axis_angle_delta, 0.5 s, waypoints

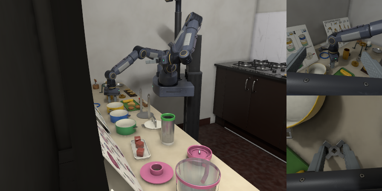R 489 231 14, 0 0 -100, 99 -17 0, 34. L 187 389 361, 89 -44 -13, -45 -89 0, 110. Base. Camera 209 1755 572, 3 -95 -31, -100 -2 -3

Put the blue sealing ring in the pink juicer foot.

right position: 0.0 0.0 0.2; rotation: 0.41 -0.91 -0.03 0.3; gripper: 2.6
left position: 0.4 -0.1 -0.3; rotation: 0.79 0.61 0.00 1.0; gripper: 10.2
